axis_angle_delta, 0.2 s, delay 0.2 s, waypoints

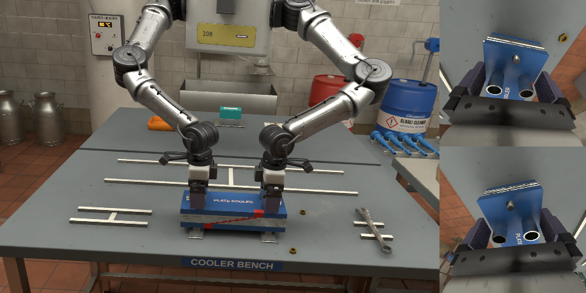R 516 39 99, 0 0 -100, -98 -21 0, 94. L 472 233 98, 0 0 -100, 98 22 0, 94. Base. Camera 1331 266 606, -90 -19 -39, -23 97 5

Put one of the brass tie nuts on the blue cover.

right position: 0.0 -0.6 4.0; rotation: 0.41 0.33 -0.85 0.6; gripper: 9.1
left position: 0.4 0.4 4.0; rotation: 0.28 -0.69 -0.66 0.4; gripper: 8.9
base: 0.0 0.0 0.0
